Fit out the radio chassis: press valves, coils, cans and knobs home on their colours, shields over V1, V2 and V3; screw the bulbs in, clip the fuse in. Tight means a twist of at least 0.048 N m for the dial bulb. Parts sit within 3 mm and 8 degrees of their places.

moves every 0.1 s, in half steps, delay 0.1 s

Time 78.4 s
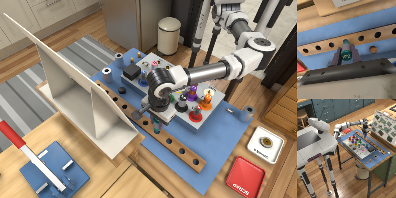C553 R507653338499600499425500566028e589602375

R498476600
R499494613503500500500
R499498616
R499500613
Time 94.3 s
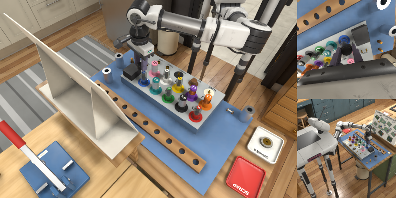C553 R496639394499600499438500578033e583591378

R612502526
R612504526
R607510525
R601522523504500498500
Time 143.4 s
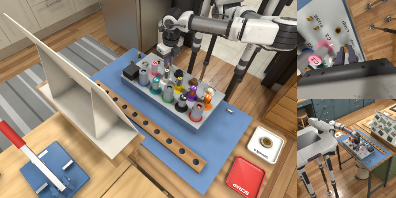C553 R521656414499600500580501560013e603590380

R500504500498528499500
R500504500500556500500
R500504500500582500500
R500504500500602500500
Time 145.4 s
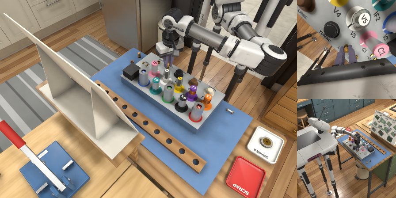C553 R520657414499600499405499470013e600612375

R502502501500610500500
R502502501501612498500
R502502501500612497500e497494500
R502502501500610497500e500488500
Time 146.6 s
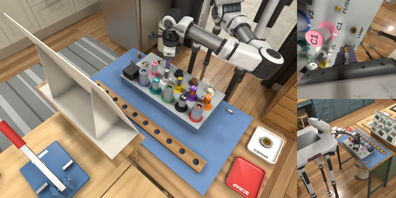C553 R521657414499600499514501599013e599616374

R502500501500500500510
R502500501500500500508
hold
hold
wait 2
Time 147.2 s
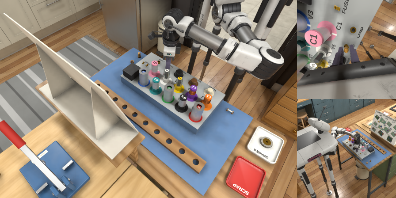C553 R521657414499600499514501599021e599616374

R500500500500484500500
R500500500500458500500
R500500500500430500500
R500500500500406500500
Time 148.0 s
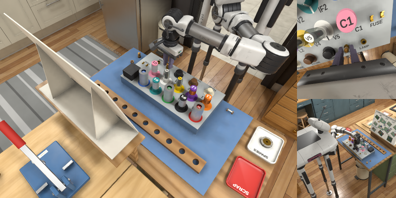C553 R521657414499600499420500560021e600609375

R500500500500388500500
R500500500500390500500
R500500500500390500500
R500500500500388500500
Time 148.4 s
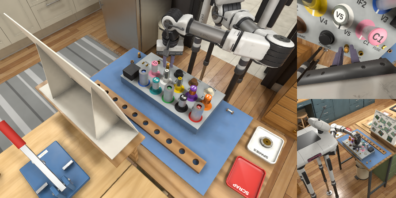C553 R521657414500600499401500484021e601602376

R500500500500388500500
R500498500499390502500
R500498500499390502500
R500500500502390501500
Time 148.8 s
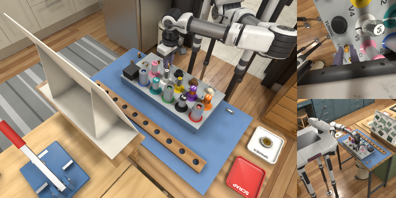C553 R521657414500600499444499417021e602594378

R500500500502390501500
R501500498500388500500e504468511
R500500500500388500500e500494503
R500500500500390500500e498504499
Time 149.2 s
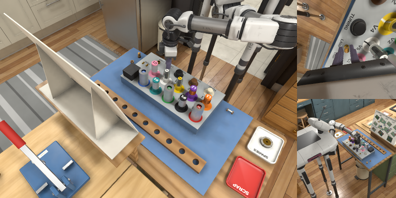C553 R521657414499600500521500402021e603589380

R500500500500390500500e498504499
R500500500500390500500e501504498
R500500500500390500500e498496503
R500500500500388500500e498504499
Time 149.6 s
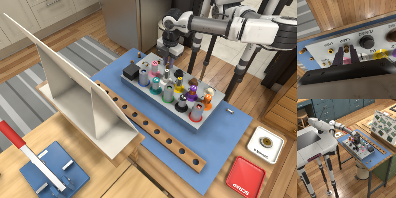C553 R521657414499600500585500447021e603589380

R500500500498388499500e497504498
R500500500500390500500
R500500500500390500500e500502500
R500500500500390500500e500502500
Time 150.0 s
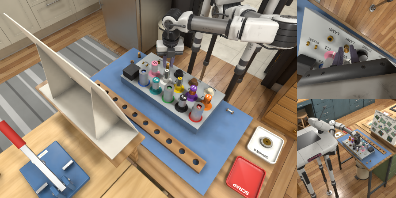C553 R521657414499600499599501515021e603588380

R500502500500414500500
R500500500500456500500
hold
R500500500500498500500
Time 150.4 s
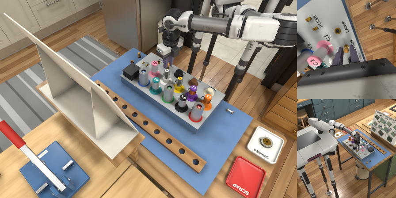C553 R521657414499600500580501561021e603587381

R501500498500500500489
R500500500
hold
hold
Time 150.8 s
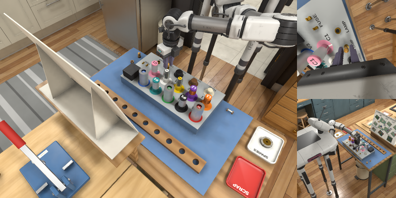C553 R521657414499600500579501561021e603587381

hold
hold
R500500500500516500500
R500500500500542500497
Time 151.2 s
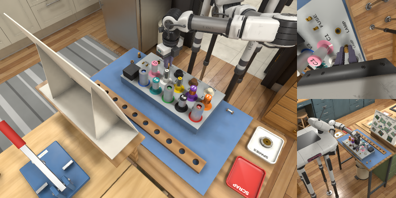C553 R520657414499600500582501557013e603588380

R500500500500570500497
R500500500500594500497e497538488
R500500500500608500497
R500500500500612500497
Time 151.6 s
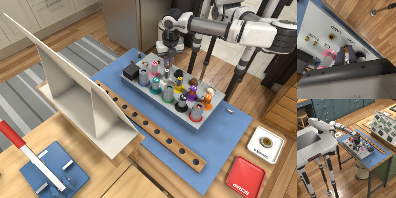C553 R521657414500600500600500498013e602594378

R500500500500612500497
R500500500500612500497
R500500500500612500497
R500500500500612500505
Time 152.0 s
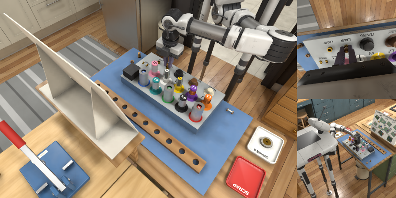C553 R521657414500600499567500426013e601601376

R500500500500612500500e496538492
R500500500502614501500
R500500500502614501500
R500500500500612500500
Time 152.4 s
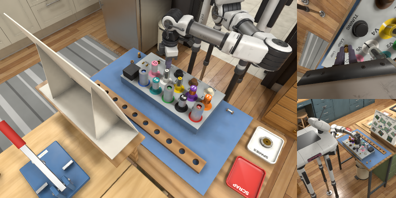C553 R521657414499600499491499400013e601608375

R500500503500612500500
R500500503501612498500e497512498
R502500501501612498500e499490502
R502498501500612500500
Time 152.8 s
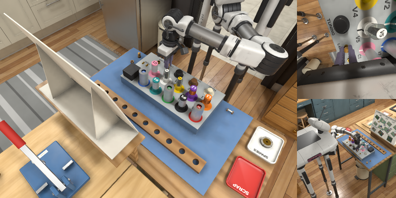C553 R521657414499600499428499430013e600611375

R502498501500614500500
R500498503501614498500e496506499
R500498503501612498500e499486502
R502498501501612498500
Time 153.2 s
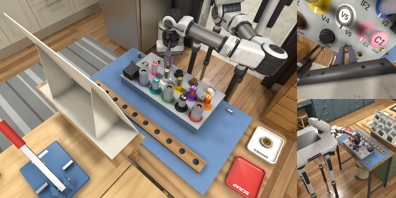C553 R520657414499600499400499505013e600612375

R502498501501612498500
R502498501500612500500e502492501
R502498501500614500500e503480502
R502498501500614500500
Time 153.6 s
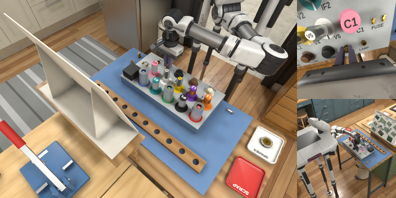C553 R520657414499600499444500583013e601610375

R502498501500612497500
R502498501501612498500
R502498501500588500500
R502498501500544500500
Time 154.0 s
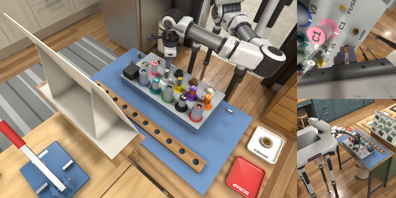C553 R520657414499600499516501599013e599615375

hold
R502498501500502500500
hold
hold
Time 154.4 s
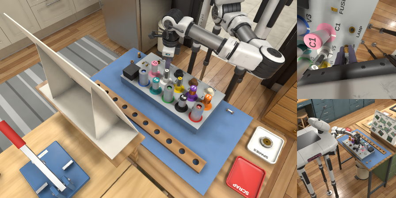C553 R520657414499600499522501598013e599615375

R502498501501498498510
R502498501501498498509
hold
hold
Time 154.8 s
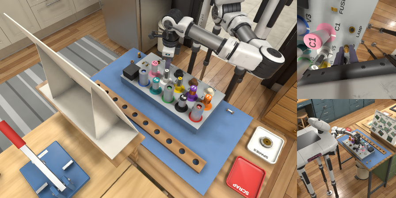C553 R521657414499600500522500598023e599615375

R500500500500484500500
R500500500500458500500
R500500500498430499500
R500500500498408499500
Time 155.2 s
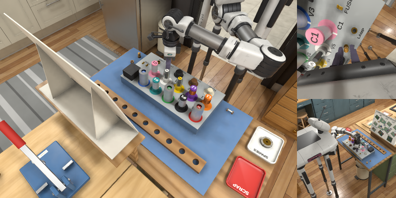C553 R521657414499600500502500600022e600614375

R498500499500394500500
R500500500499390502500
R500500500500390500500
R500500500500390500500
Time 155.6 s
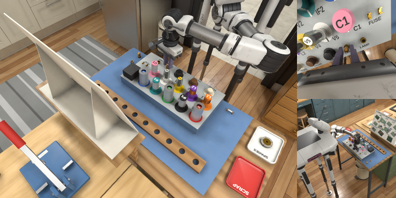C553 R521657414500600499425500566022e600607375

R500500500500388500500
R500498500500390500500
R500498500499390502500
R500500500499390502500
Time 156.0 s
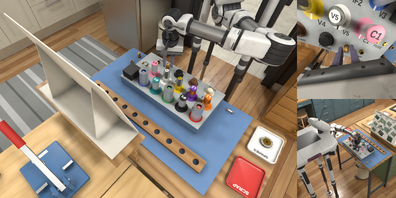C553 R521657414500600499400500492022e601600377

R500500500500414500500
R500500500502456501500
hold
hold
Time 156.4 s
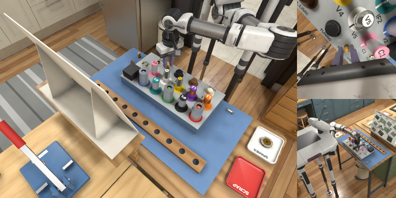C553 R521657414499600499411499454022e602597377

R500500500500500500488
hold
hold
hold
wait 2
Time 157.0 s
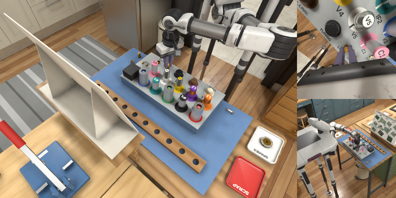C553 R521657414499600499411499454013e602597377

R500500500500522500500
R500500500500560500497
R500500500500588500497
R500500500500598500497
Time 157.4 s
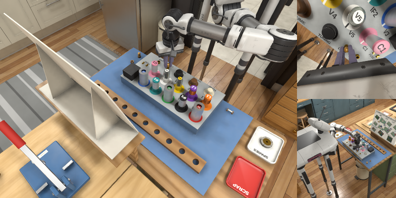C553 R521657414499600499401499489013e602600377

R500500500500598500497
R500500500500598500497
R502500501500598500505
R502500501500598500500
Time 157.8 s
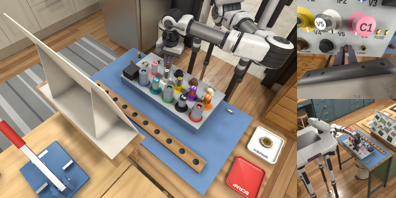C553 R521657414499600499418500557013e601606376

R502500501500590500500
R500500500501574498500
R502498501501560498500
R500498500500556500500
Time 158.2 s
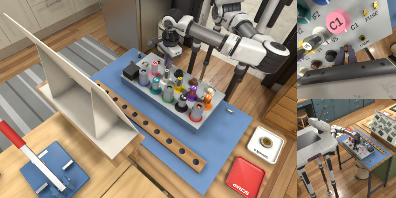C553 R521657414500600499456500590013e600610375

R500500500500544500500
R499500502500522500500
hold
hold
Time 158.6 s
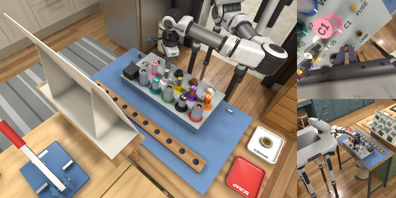C553 R521657414500600499479501598013e600612375

R500500500500500500512
hold
hold
hold
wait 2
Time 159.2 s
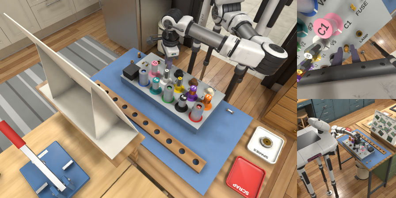C553 R521657414500600499479501598025e600611375

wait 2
R499482502500498500500
R498462503500492500500
R491442508500472500500e494430508
R483434515500450500500e490408513
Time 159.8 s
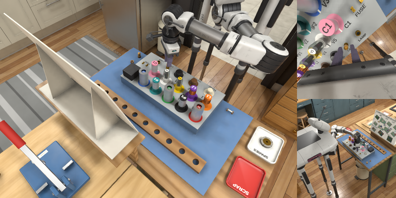C553 R520650415500600499470501596025e599605375

R477450523500428500500e479418514
R471474528500412500500e467446510
R469492529500404500500e461462508
R468498531499402502500e463462509
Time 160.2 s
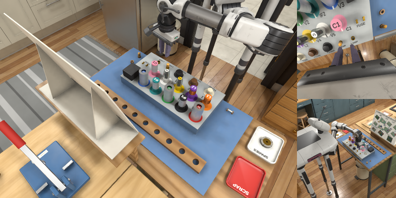C553 R514643420500600499422501562025e592591378

R468500531499402502500e464462510
R469502529500404500500e455490503
R469502529502402501500e454502500
R467502530502402501500e452506500
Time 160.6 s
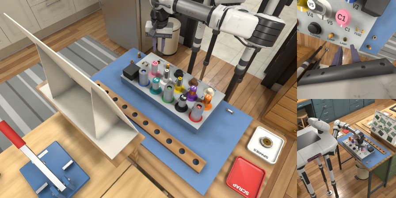C553 R508643426500600499400500496025e583587379

R469502529499402502500e454498504
R469508529500404500500e455504503
R469516529500404500500e454506504
R469524529500404500500e454502507
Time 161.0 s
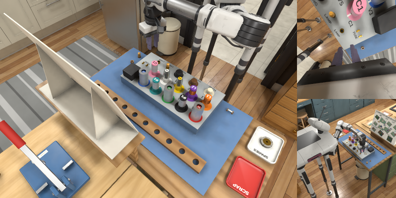C553 R501645433500600499426499432025e573588380

R469530529499406502500e454514504
R471534528499408502500e454510507
R472540529500408500500e457496512
R471540528499408502500e457504510
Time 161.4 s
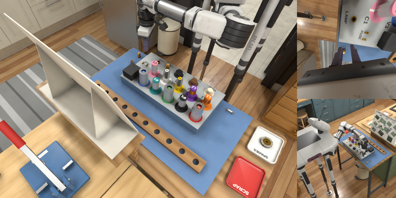C553 R495652439500600499485499401025e563588382

R471540528499410502500e455522506
R471538528500410503500e457516510
R471532528502412501500e459500517
R475526526500418500500e462490519
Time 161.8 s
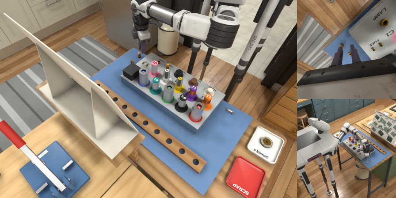C553 R489660444499600499542500409025e556591384

R481518521500436500500e472490516
R486510512499458502500e483496509
R494504505499480502500e492500504
Re499498502
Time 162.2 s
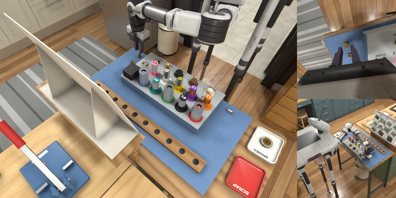C553 R485663448499600499575500434025e549590387

hold
hold
R501516498
R501532498502500501500
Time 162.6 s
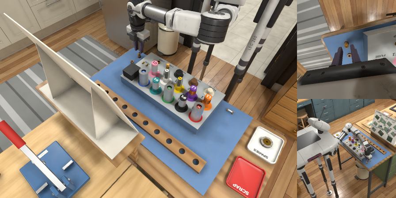C553 R485663448499600499575500434025e549589387

R501536498
R500528500
R500516500
hold
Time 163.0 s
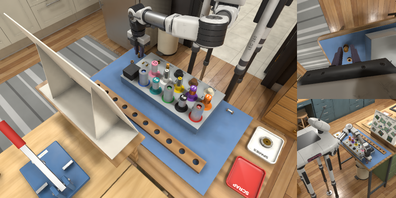C553 R485670447499600500575501434025e548592387

hold
R500500500500500500485
hold
hold
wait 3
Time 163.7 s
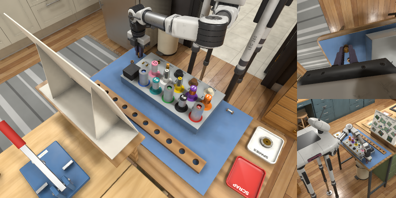C553 R485670447499600500575501434013e548593387

hold
R500500500500500500496
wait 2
R500484500
R502464497500498500500
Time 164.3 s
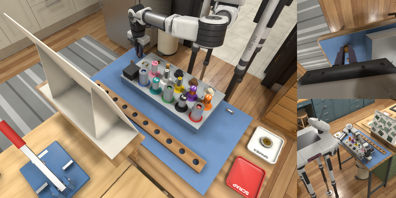C553 R485669447499600500575501434013e548592387

R511438489500484500500e526476495
R524426476501468498500e542490485
R540436458501444498500e566490478
R555458446501424498500e580500471
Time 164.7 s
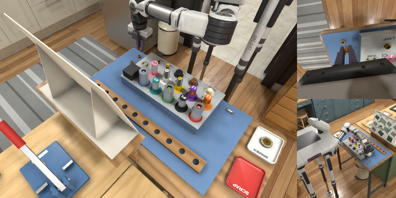C553 R490656442499600500588501453013e558589384

R563478438500412500500e592510470
R564494433500410500500e598502478
R563500435500412497500e597488489
R557500443500420497500
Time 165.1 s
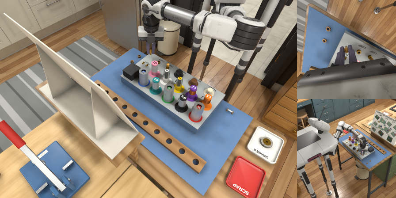C553 R502653431498600500600502507013e573590379

R542500459500440500500
R526500472500462500500
R513500487500482500500
hold
